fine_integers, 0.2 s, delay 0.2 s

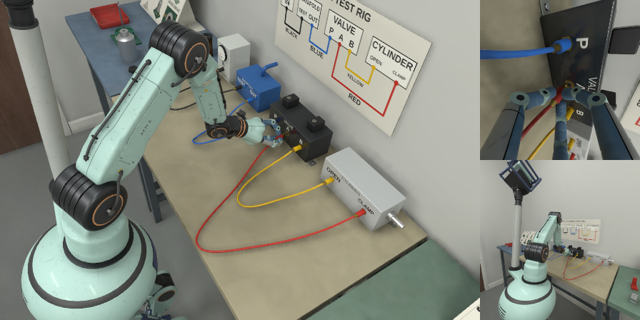R 578 194 49, 86 -5 -51, 40 -55 73, 13, tips 0 -16 146, 10 5 145, -13 10 146. Base. Camera 45 -589 924, 31 61 -73, 90 -43 2
57768,19436,4888,20948,10814,11569,1296,0,-1555,14619,1017,546,14462,-1326,956,14570,0,0,0

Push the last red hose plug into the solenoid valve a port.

57921,19562,5145,20666,9715,10507,0,0,-1321,14529,1010,532,14465,-1060,576,14394,5,-1,0
